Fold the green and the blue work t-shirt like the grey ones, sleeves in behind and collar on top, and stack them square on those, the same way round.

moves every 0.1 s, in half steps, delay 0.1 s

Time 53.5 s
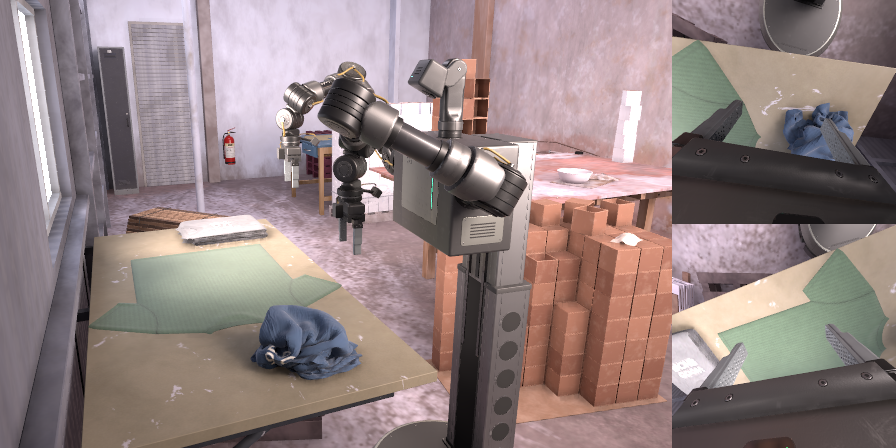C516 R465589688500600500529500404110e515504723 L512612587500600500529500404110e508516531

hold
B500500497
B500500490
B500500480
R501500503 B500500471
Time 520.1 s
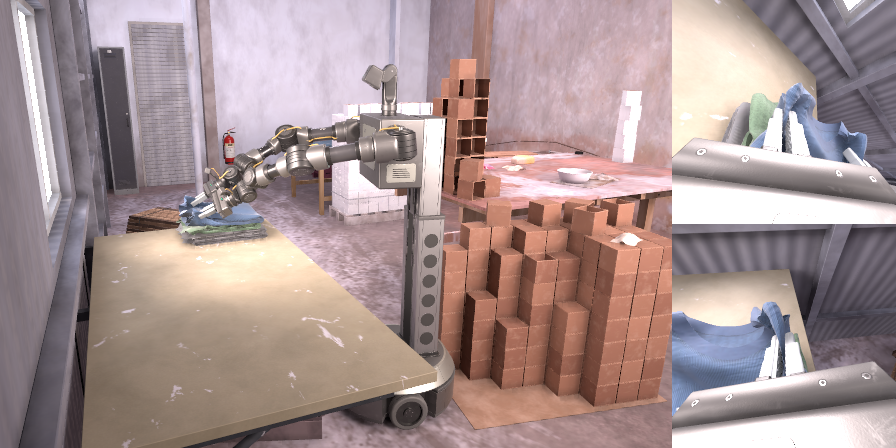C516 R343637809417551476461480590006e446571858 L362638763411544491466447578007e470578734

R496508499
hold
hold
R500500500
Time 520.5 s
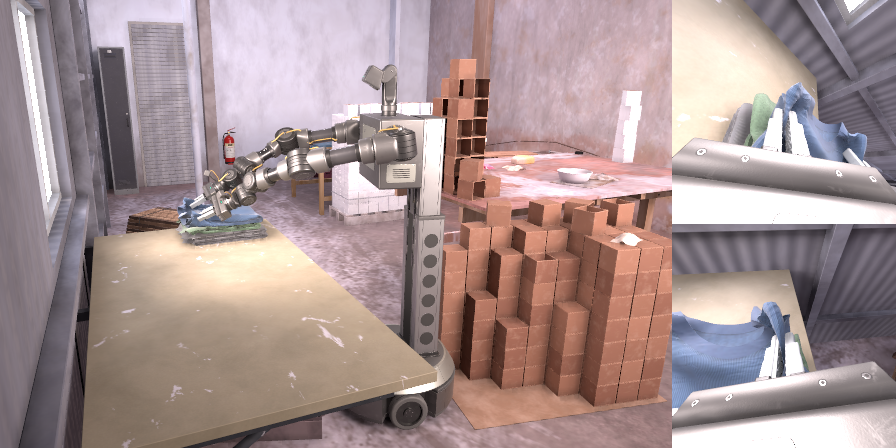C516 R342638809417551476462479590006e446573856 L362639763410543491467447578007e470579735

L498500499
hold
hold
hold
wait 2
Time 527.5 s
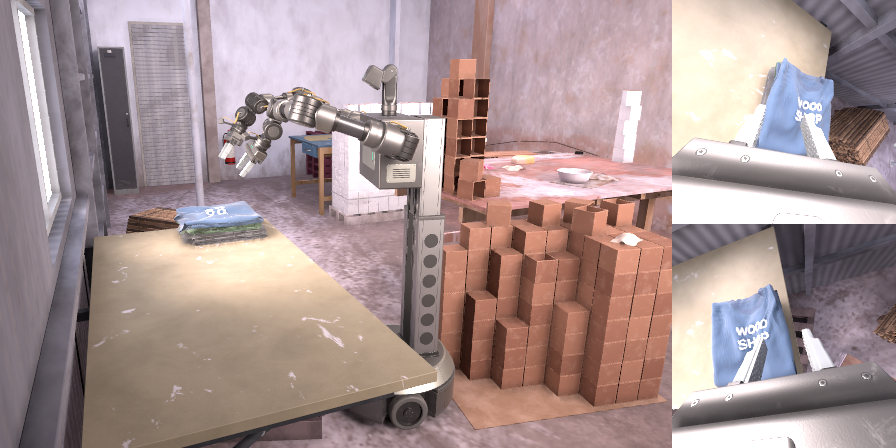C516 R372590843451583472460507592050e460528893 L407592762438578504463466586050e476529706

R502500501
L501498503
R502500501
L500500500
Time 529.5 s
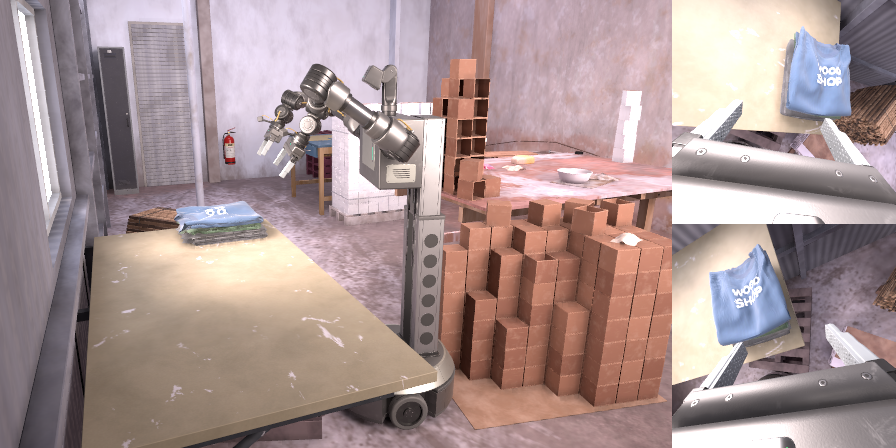C516 R418589859450583473471513595110e488531927 L448591762440580503472475593110e489504708

R537504508 L534500499
R512502502 L511500499
hold
hold
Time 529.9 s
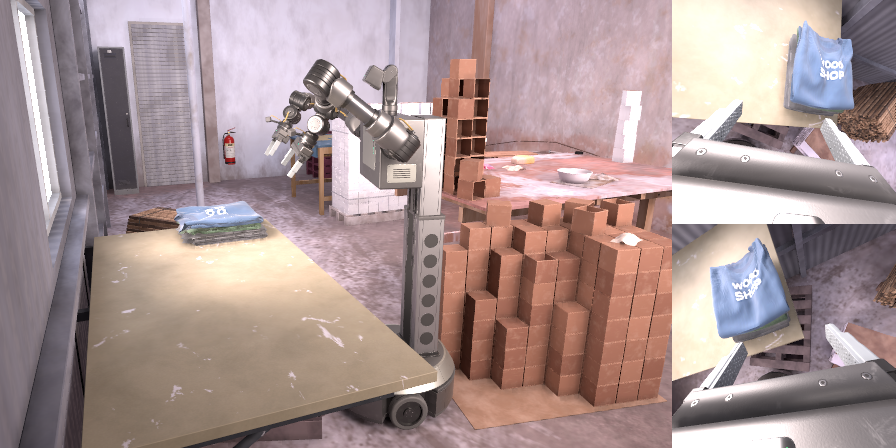C516 R423589860450582473471514595110e491532930 L453591762441580503472476593110e490503709

hold
hold
hold
hold
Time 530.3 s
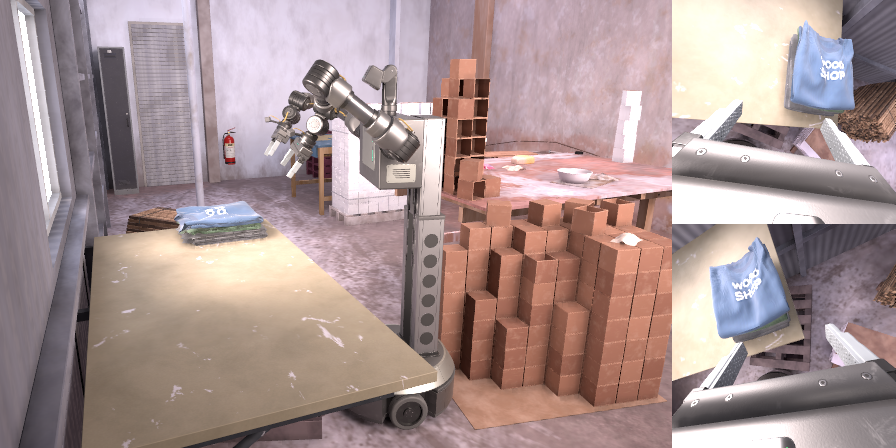C516 R423589860450582473471514595110e491532930 L453590762441580503472476593110e490503709

hold
hold
hold
L502500501
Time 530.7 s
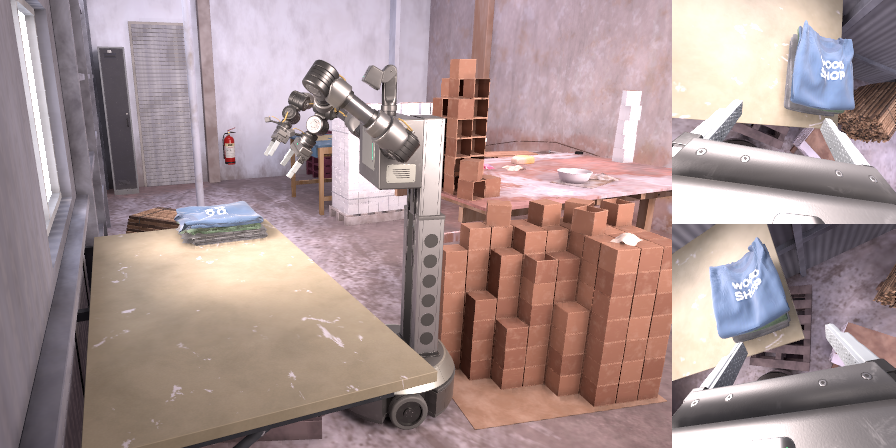C516 R423589860450582473471514595110e491532930 L452591762441581503472476593110e490503709

hold
hold
hold
hold
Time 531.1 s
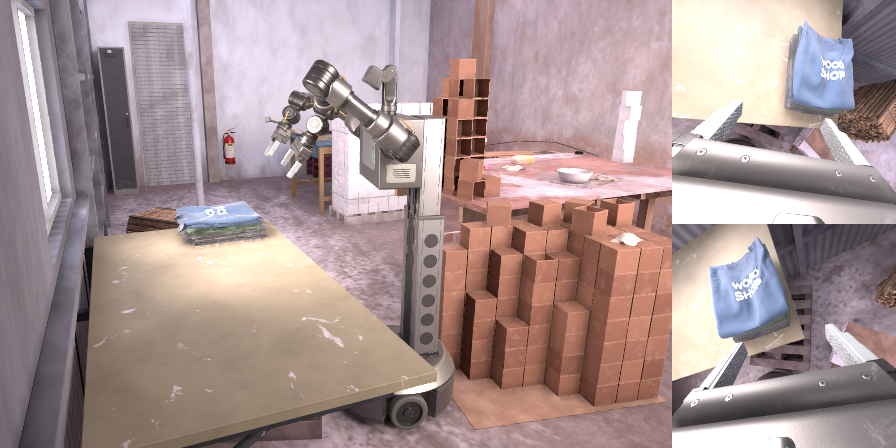C516 R423589860450582473471514595110e491532930 L453591762441580503472476593110e490503709

hold
hold
hold
hold
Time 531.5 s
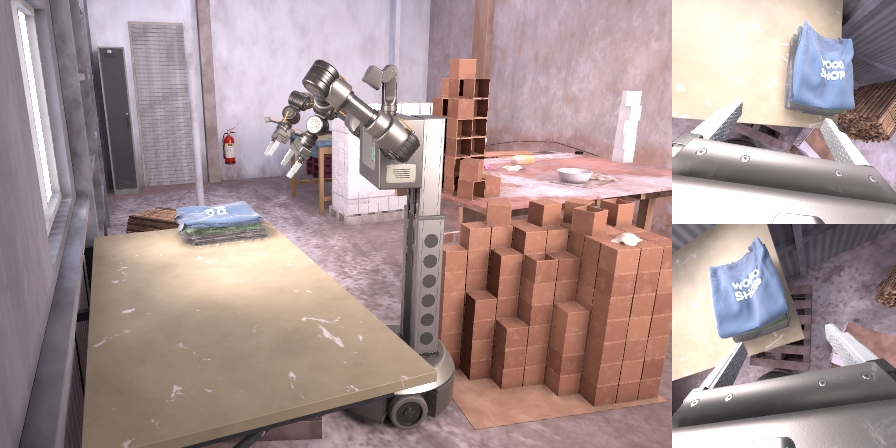C516 R423589860450582473471514595110e491532930 L453591762441580503472476593110e490503709

done
